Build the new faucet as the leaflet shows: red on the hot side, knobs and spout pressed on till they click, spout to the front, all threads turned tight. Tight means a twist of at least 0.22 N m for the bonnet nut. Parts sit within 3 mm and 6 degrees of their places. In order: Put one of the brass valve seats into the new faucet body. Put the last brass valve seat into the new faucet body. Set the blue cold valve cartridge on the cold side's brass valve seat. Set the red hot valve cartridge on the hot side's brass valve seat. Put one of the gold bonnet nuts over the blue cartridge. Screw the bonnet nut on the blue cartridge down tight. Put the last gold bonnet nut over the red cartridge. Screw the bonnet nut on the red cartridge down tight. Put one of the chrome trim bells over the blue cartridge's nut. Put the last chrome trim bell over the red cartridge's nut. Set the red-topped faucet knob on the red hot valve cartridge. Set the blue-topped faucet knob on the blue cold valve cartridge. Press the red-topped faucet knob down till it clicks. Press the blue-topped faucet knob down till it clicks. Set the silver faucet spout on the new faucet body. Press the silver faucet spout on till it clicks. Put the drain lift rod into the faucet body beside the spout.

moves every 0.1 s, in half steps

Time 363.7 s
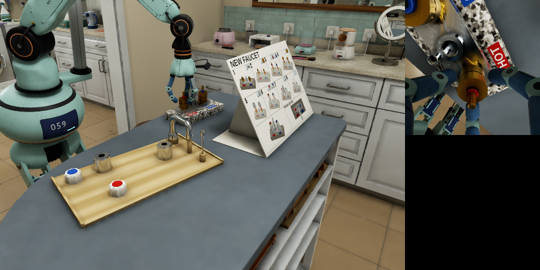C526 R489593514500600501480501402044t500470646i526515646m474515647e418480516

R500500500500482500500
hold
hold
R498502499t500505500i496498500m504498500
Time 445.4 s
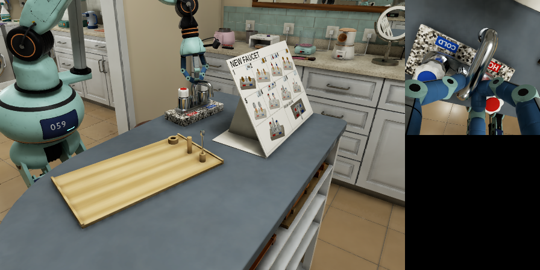C526 R501577519514598485428499431011t500483645i506510643m497510642e415476523

R498498499
R498494499
R498492499
R498492499m523478475
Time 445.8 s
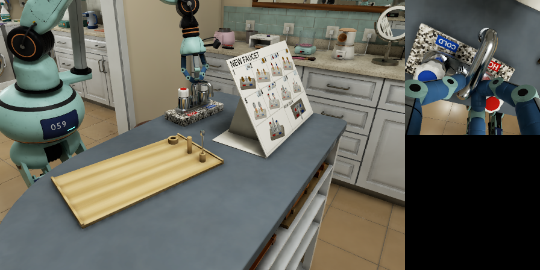C526 R501577519513598485428499431011t500483645i506510643m497511642e415476523

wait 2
R498496499t500516492i486488489m513488489
R498498499t500501500i499500500m501500500
R498500499t500498500i502501500m498501500
R498500499t500496500i503502500m497502500
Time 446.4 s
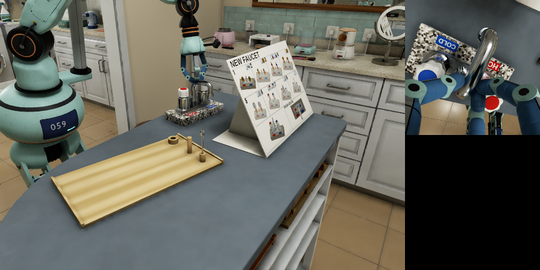C526 R501576519513598485428499431015t500480646i508511644m495511643e415476523

R497492501t500493500i508504501m490504501
R497478503t500492500i510503502m488503502
R496468505t500496501i510501503m488501503
R496464505t500500501i507500502m491500502
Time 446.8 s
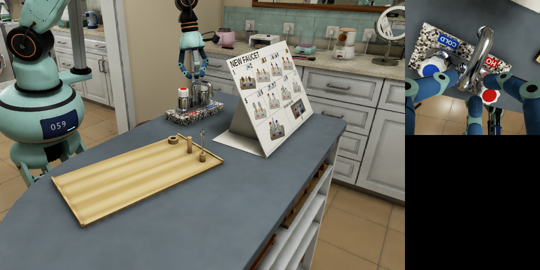C526 R500571520513598485428499431032t500473646i518513646m482514645e413474523

R497478503i505500501
R499494502m497500501
hold
Rm499499501
